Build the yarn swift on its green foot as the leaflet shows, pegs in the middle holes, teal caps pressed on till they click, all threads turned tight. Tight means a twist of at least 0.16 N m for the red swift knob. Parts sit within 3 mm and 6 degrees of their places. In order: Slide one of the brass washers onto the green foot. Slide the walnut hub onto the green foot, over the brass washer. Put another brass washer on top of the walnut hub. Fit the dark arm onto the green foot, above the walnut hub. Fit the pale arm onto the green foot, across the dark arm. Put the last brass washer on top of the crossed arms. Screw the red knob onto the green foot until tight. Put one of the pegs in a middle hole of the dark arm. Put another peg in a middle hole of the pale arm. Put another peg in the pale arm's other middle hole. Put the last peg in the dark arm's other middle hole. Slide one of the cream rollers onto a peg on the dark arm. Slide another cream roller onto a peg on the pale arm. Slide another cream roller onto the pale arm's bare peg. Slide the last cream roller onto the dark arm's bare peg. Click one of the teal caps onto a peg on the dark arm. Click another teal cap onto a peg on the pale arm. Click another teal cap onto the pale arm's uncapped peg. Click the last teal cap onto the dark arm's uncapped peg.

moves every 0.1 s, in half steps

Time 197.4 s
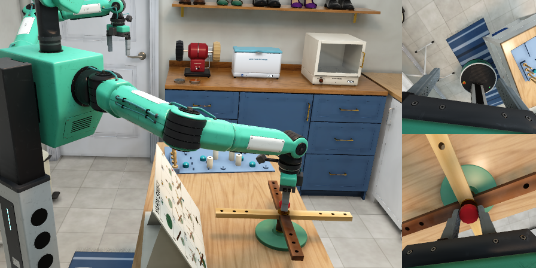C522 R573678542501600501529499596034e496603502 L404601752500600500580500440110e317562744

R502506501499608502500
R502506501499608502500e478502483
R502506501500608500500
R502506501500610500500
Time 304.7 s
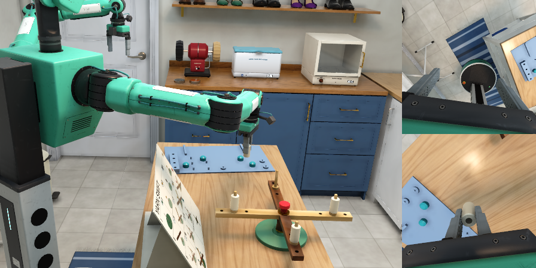C522 R552668628500600501458502409023e524605543 L404601752500600500580500440110e317562744

R552466404
R552468404
R554466405
R554466405
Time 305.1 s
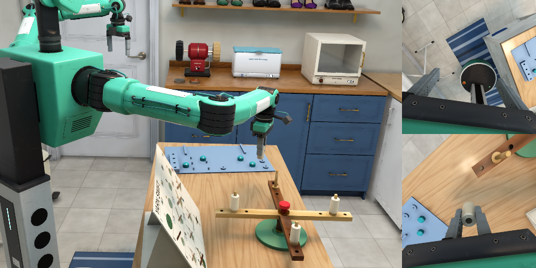C522 R563660607500600501458501409023e518602530 L404601752500600500580500440110e317562744

R554466405
R553468407
R550476410
R547488418
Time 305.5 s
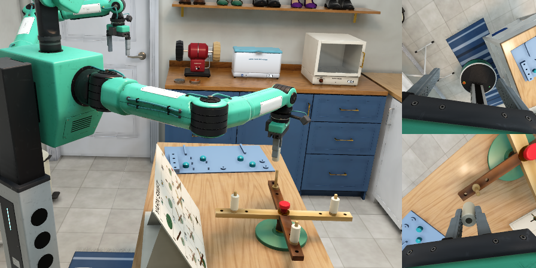C522 R573654587500600502458502409023e512600521 L404601752500600500580500440110e317562744

R533512443
R519530472
R509526492
hold
